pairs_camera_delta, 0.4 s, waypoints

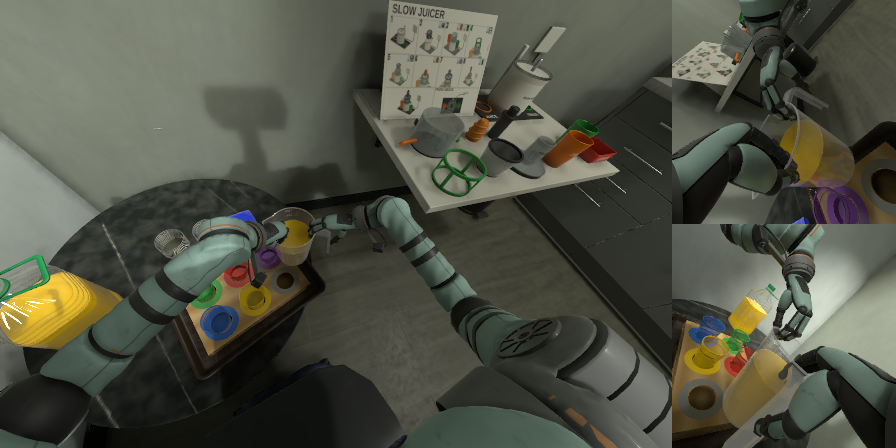R -39 38 626, -49 52 70, -87 -35 -36, 51, tips 13 7 105, 18 71 106, 3 69 106. L -153 48 568, -24 38 89, -65 62 -44, 0, tips 13 -35 104, 18 -45 105, 4 -46 104. Base. Head -29 39. Camera 1172, 16 -54 -83

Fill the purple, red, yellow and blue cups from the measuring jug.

R: position x=+4 y=+3 z=+2 rotation rx=-0.8 ry=+5.1 rz=-3.5 grip=-15 thumb thumb_x=+2 thumb_y=+35 thumb_z=-8 index index_x=-1 index_y=-9 index_z=+0 middle middle_x=+0 middle_y=-10 middle_z=-3 | L: position x=-1 y=+12 z=+17 rotation rx=-1.1 ry=+6.0 rz=-4.5 thumb thumb_x=+4 thumb_y=-26 thumb_z=-15 index index_x=-1 index_y=+19 index_z=-10 middle middle_x=+0 middle_y=+8 middle_z=-4 | base forward=+0 left=+0 turn_left=+0.0 | head pan=+0.2 tilt=+0.0
